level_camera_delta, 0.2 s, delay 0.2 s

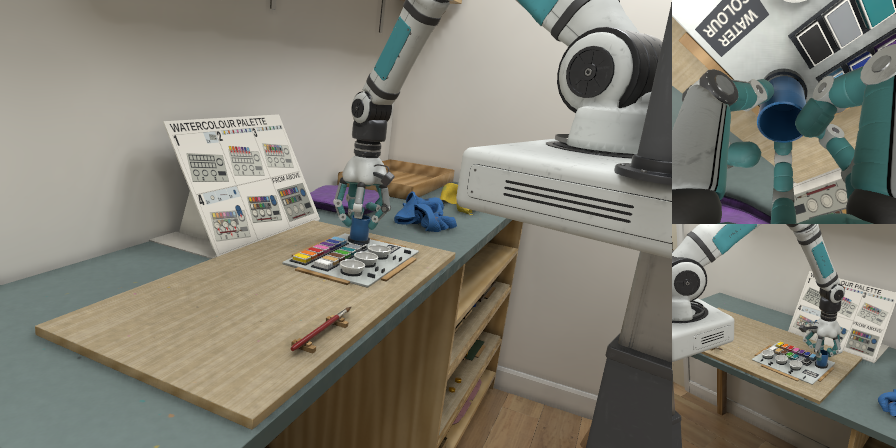R 85 337 1256, 0 100 0, -88 0 48, 38, tips 0 -28 147, 26 -8 108, 16 21 147, -16 21 146, -26 -8 109. Base. Camera 406, 2 27 96, 100 -9 0

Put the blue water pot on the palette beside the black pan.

R500506500500500500486t500507497i500500500m494494496r506494497l500500500 B500500500
